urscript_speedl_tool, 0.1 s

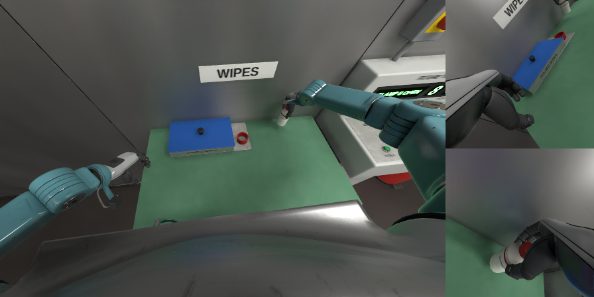R 321 542 551, 0 100 0, 12 0 99, 41, tips 15 17 124, 24 72 125, 6 72 125. L -285 488 204, 2 100 9, -23 9 -97, 40, tips 15 -19 124, 24 -75 125, 7 -75 125. Base. Head -7 58. Camera 667, 0 85 52, 100 0 0

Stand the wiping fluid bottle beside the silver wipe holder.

speedl(in_tool([0.182, -0.094, -0.044, -0.01, -0.01, -0.28]), a=5) # right
rq_move(186) # right
set_thumb([0.000, 0.023, 0.000]) # right
set_index([0.001, -0.020, -0.002]) # right
set_middle([0.001, -0.019, -0.001]) # right
speedl(in_tool([0.000, 0.000, 0.000, 0.00, 0.00, 0.00]), a=5) # left
rq_move(147) # left
set_thumb([0.000, 0.000, 0.000]) # left
set_index([0.000, 0.000, 0.000]) # left
set_middle([0.000, 0.000, 0.000]) # left
set_base([0.000, 0.000, 0.00])
set_head([0.00, 0.00])
